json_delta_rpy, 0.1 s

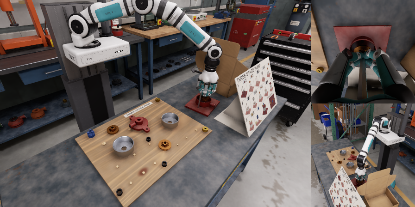R 622 406 85, 0 0 -100, 72 69 0, 8, tips 0 -13 145, 12 -5 145, 7 9 145, -8 9 145, -13 -5 145. Base. Camera 1030 -376 609, -59 56 -59, 68 73 1

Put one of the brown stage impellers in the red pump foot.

{"arm": {"position": {"x": 0.5, "y": -1.8, "z": -0.3}, "rotation": {"roll": -0.1, "pitch": -0.2, "yaw": -0.7}, "grip": 0.00}, "base": {"forward": 0.2, "left": 0.2, "turn_left": 0.1}}
